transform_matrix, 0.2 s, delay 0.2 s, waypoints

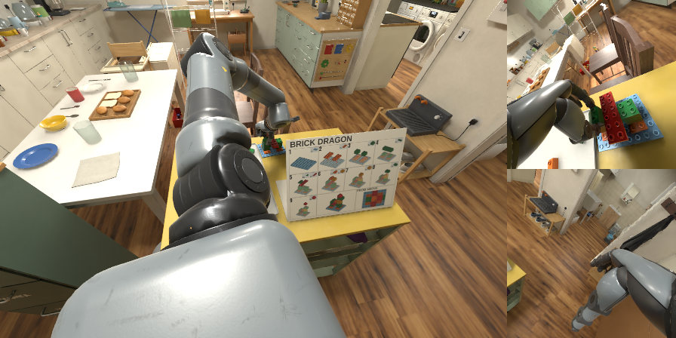R 615 -38 1320, 0 0 -100, 100 0 0, 96, tips 17 -13 122, 29 106 123, 6 107 125, -18 107 121. L 356 706 930, 1 1 -100, 18 -98 0, 13, tips 15 -26 123, 25 -66 124, 6 -45 64, -14 -43 56. Base. Head 71 49. Camera 74 69 1511, 22 62 -75, 95 -33 0
right matrix: 0.000 1.000 0.004 0.615 1.000 0.000 0.003 -0.038 0.003 0.004 -1.000 1.320; gripper: 0.096; thumb: 0.017 -0.013 0.122; index: 0.029 0.106 0.123; middle: 0.006 0.107 0.125; ring: -0.018 0.107 0.121
left matrix: 0.984 0.176 0.008 0.356 0.176 -0.984 0.005 0.706 0.009 -0.004 -1.000 0.930; gripper: 0.013; thumb: 0.015 -0.026 0.123; index: 0.025 -0.066 0.124; middle: 0.006 -0.045 0.064; ring: -0.014 -0.043 0.056
base: 0.000 0.000 0.000
head: 1.238 0.854

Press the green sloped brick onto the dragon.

right matrix: 0.000 1.000 -0.001 0.617 1.000 0.000 0.000 -0.034 0.000 -0.001 -1.000 1.320; index: 0.029 0.106 0.124
left matrix: 0.985 0.172 -0.006 0.356 0.172 -0.985 0.000 0.706 -0.006 -0.001 -1.000 0.933; gripper: 0.000; thumb: 0.019 -0.053 0.114; index: 0.023 -0.039 0.113; ring: -0.013 -0.043 0.056
base: 0.001 0.000 0.001
